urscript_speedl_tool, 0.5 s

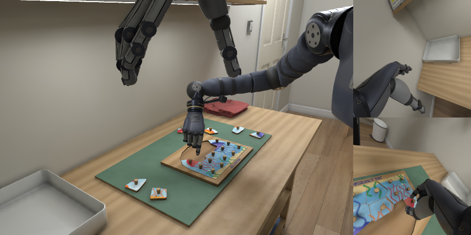R 75 473 864, 0 100 0, -10 0 -99, 12, tips 15 28 125, 15 67 125, 7 43 70, -10 40 65, -21 39 59. L 7 61 300, 0 100 0, 99 0 11, 96, tips 15 12 123, 21 -106 124, 4 -106 125, -13 -107 122, -28 -104 102. Base. Camera 543, 0 37 93, 100 1 0

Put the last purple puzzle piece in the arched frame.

speedl(in_tool([0.170, -0.177, -0.003, 0.00, 0.01, 1.39]), a=5) # right
rq_move(222) # right
set_thumb([0.000, 0.000, 0.000]) # right
set_index([0.000, 0.000, 0.000]) # right
set_middle([-0.001, -0.001, 0.004]) # right
set_ring([0.000, 0.000, 0.000]) # right
set_little([0.000, 0.000, 0.000]) # right
speedl(in_tool([0.000, 0.000, 0.000, 0.00, 0.00, 0.00]), a=5) # left
rq_move(0) # left
set_thumb([0.000, 0.000, 0.000]) # left
set_index([0.000, 0.000, 0.000]) # left
set_middle([0.000, 0.000, 0.000]) # left
set_ring([0.000, 0.000, 0.000]) # left
set_little([0.000, 0.000, 0.000]) # left
set_base([0.000, 0.000, 0.000])
